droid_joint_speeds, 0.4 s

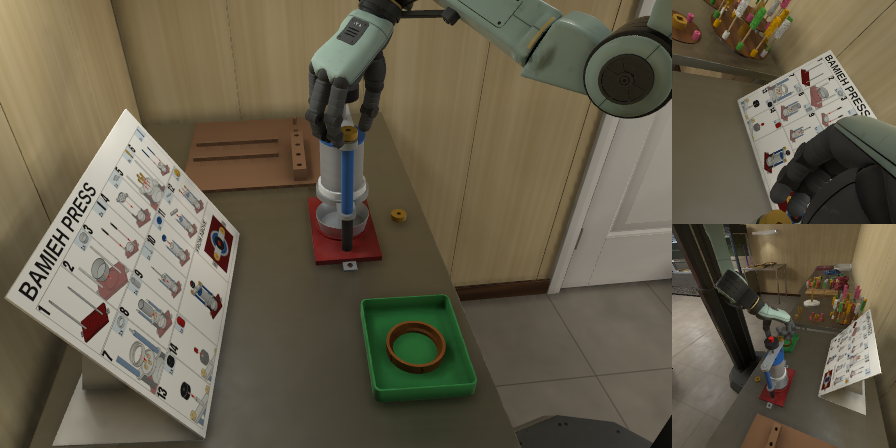R joints 32 18 93 37 -100 -76, 575 -165 1033, 7 -5 -100, 60 80 0, 47, tips 22 20 149, 30 86 150, 8 86 150, -13 48 80. Torso joints 833. Camera 483 564 1408, 12 -79 -61, -99 -14 -1

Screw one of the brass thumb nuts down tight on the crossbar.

[-0.07, 0.04, -0.02, -0.02, 0.02, 0.06, 0.64, -0.003, 0.002, 0.000, 0.000, 0.000, 0.000, 0.000, 0.000, 0.000, 0.000, 0.000, 0.000, 0.000]
